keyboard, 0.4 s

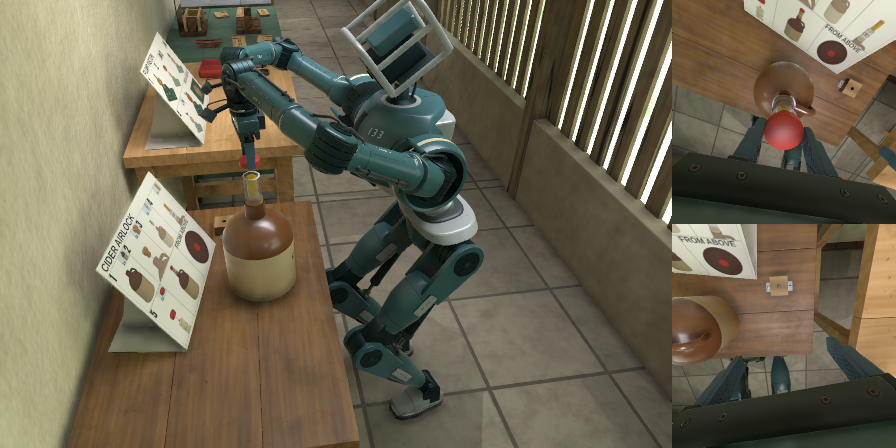R -270 672 1394, 1 100 0, -32 0 95, 110. L -213 617 1128, 0 100 0, -32 0 95, 48. Base. Camera 1006, 0 58 81, 100 1 0

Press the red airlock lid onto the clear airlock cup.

L> d1 f9 x10
